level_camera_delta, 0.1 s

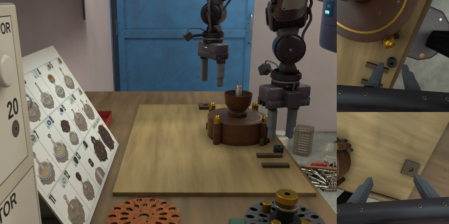R 140 252 1169, 0 100 0, -42 0 91, 85. L 272 315 841, 0 100 0, 97 0 25, 38. Base. Camera 1214, 0 29 96, 100 0 0

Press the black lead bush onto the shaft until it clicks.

R500500500 L500499500500500500500 B500500500
